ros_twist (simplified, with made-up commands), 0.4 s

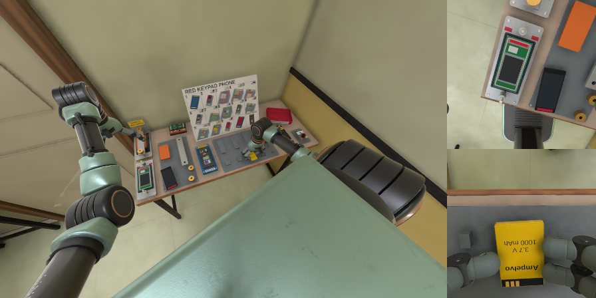R 386 -431 17, 0 2 -100, 21 98 2, 31, tips 0 -25 129, 12 23 130, -12 23 130. L 626 88 244, 0 0 -100, 0 -100 0, 126, tips 0 75 145, 12 -74 147, -12 -74 147. Base. Head -35 55. Camera 113 -43 735, 46 -32 -82, -57 -82 0

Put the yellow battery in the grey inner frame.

right_twist: {linear: {x: 0.073, y: 0.140, z: 0.054}, angular: {x: 0.00, y: 0.00, z: -0.02}}
right_gripper: {position: 0.016}
right_thumb: {thumb_x: 0.000, thumb_y: 0.005, thumb_z: -0.003}
right_index: {index_x: 0.000, index_y: -0.003, index_z: -0.001}
right_middle: {middle_x: 0.000, middle_y: -0.003, middle_z: -0.001}
left_twist: {linear: {x: 0.000, y: 0.000, z: 0.000}, angular: {x: 0.00, y: 0.00, z: 0.00}}
left_gripper: {position: 0.126}
left_thumb: {thumb_x: 0.000, thumb_y: 0.000, thumb_z: 0.000}
left_index: {index_x: 0.000, index_y: 0.000, index_z: 0.000}
left_middle: {middle_x: 0.000, middle_y: 0.000, middle_z: 0.000}
cmd_vel: {linear: {x: 0.000, y: 0.000}, angular: {z: 0.000}}
head: {pan: 0.00, tilt: 0.00}
